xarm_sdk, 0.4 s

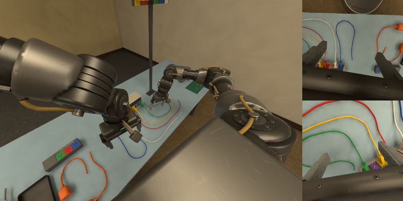R 495 -356 130, 5 27 -96, -2 96 27, 110. L 312 -56 329, 0 0 -100, 0 100 0, 110. Base. Head -34 47. Camera 116 -46 723, 56 -38 -73, -57 -82 0
right.set_servo_cartesian([494.9, -356.3, 129.9, 164.2, 3.1, -179.8])
right.set_gripper_position(850)
left.set_servo_cartesian([311.6, -56.1, 329.5, 179.9, 0.0, -180.0])
left.set_gripper_position(850)
base.move(0.0, 0.0, 0.0)
head.move(-34.5, 47.2)

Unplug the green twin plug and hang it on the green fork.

right.set_servo_cartesian([543.0, -328.7, 153.2, 173.2, 6.4, -171.9])
left.set_servo_cartesian([311.3, -56.1, 329.8, 179.9, 0.0, -180.0])
base.move(0.1, 0.0, 0.0)
